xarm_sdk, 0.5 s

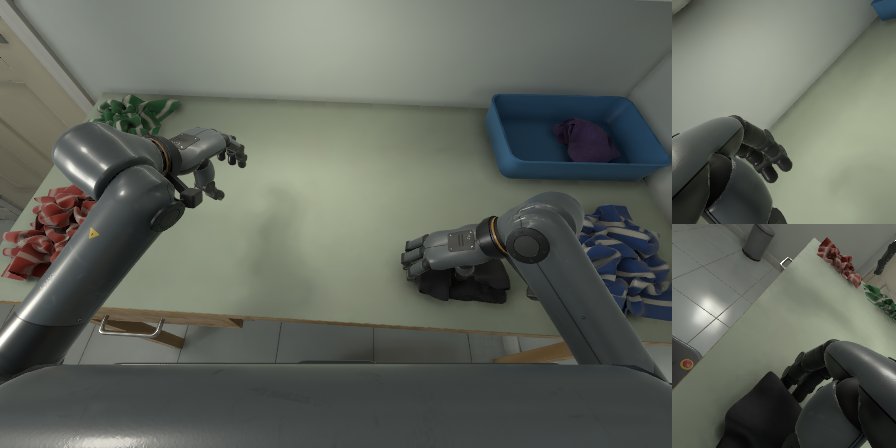R 321 -186 819, 1 -4 -100, 13 99 -4, 64, tips 16 6 123, 27 87 125, 6 87 124, -16 87 121. L 467 199 932, 15 -6 -99, -93 34 -17, 54, tips 17 -11 123, 27 -82 125, 6 -82 124, -16 -82 121. Base. Head 0 60. Camera 116 1 1370, 50 0 -87, 0 -100 0
right.set_servo_cartesian([321.1, -185.6, 819.1, -177.8, 0.9, 172.6])
right.set_gripper_position(568)
right.move_thumb(16.1, 6.3, 123.3)
right.move_index(27.2, 86.8, 124.6)
right.move_middle(5.6, 87.2, 124.3)
right.move_ring(-16.2, 87.3, 121.0)
left.set_servo_cartesian([466.8, 198.6, 931.9, -170.5, -0.3, -110.3])
left.set_gripper_position(482)
left.move_thumb(17.1, -11.0, 123.2)
left.move_index(26.8, -82.0, 124.6)
left.move_middle(5.6, -81.8, 124.5)
left.move_ring(-15.7, -81.9, 120.7)
base.move(0.0, 0.0, 0.0)
head.move(0.0, 60.2)

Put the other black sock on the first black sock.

right.set_servo_cartesian([321.1, -185.7, 815.9, -178.3, 0.7, 172.7])
right.set_gripper_position(472)
right.move_thumb(17.2, 12.4, 123.2)
right.move_index(26.2, 81.8, 124.6)
right.move_middle(5.6, 82.2, 124.3)
right.move_ring(-16.2, 82.3, 121.0)
left.set_servo_cartesian([467.5, 197.7, 931.7, -170.5, -0.2, -110.3])
left.set_gripper_position(480)
left.move_thumb(17.2, -10.9, 123.3)
left.move_index(26.4, -82.3, 124.5)
left.move_middle(5.6, -81.2, 124.4)
left.move_ring(-15.5, -82.0, 120.7)
base.move(0.0, -0.1, 0.0)
